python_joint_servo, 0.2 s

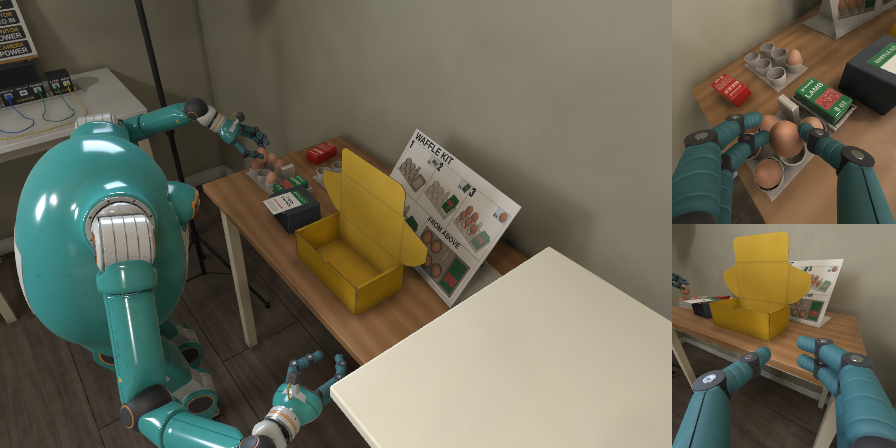R joints -2 30 65 94 111 -93 18, 306 -532 111, 81 57 -12, 58 -81 9, 28, tips 0 -23 145, 12 22 147, -12 22 147. L joints 12 63 6 132 -121 62 -90, 464 291 120, 71 -33 -62, -56 -80 -21, 33, tips 0 24 146, 12 -31 147, -12 -21 147. Torso joints 470. Base. Camera 67 -1056 916, 35 70 -62, 89 -45 0
right.servo_j([-0.035, 0.522, 1.129, 1.642, 1.934, -1.623, 0.317])
right.gripper.move(0.028)
right.move_thumb(0.000, -0.023, 0.145)
right.move_index(0.012, 0.022, 0.147)
right.move_middle(-0.012, 0.022, 0.147)
left.servo_j([0.210, 1.104, 0.111, 2.303, -2.107, 1.088, -1.564])
left.gripper.move(0.033)
left.move_thumb(0.000, 0.024, 0.146)
left.move_index(0.012, -0.031, 0.147)
left.move_middle(-0.012, -0.021, 0.147)
torso.move(0.470)
base.move(0.000, 0.000, 0.000)

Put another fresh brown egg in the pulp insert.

right.move_thumb(0.000, -0.023, 0.146)
left.servo_j([0.209, 1.104, 0.109, 2.302, -2.108, 1.088, -1.564])
left.gripper.move(0.018)
left.move_thumb(0.000, 0.016, 0.144)
left.move_index(0.012, -0.032, 0.147)
left.move_middle(-0.012, -0.010, 0.144)
